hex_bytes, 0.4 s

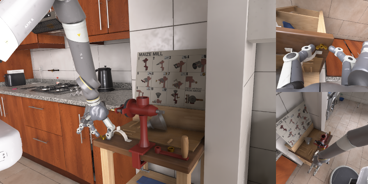R -188 363 897, 10 96 26, -89 -3 46, 45, tips 0 -35 176, 30 124 157, 0 33 178, -30 125 157. Base. Camera 389, -1 18 98, 100 4 0

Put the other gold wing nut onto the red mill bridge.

800800800800800800E048008E67B58007CB82D8006BC7908007B5839800800800
